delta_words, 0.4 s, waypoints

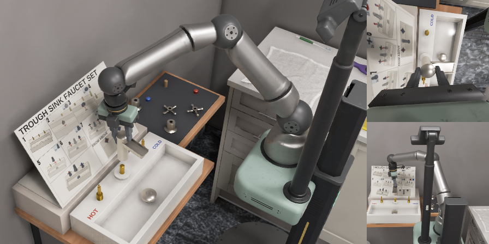R -111 1110 1093, 10 99 5, 93 -8 -36, 38. Camera 1382, 5 69 72, 100 -7 0

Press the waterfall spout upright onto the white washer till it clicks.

R down 22 near 2 tipaway 0 close 9
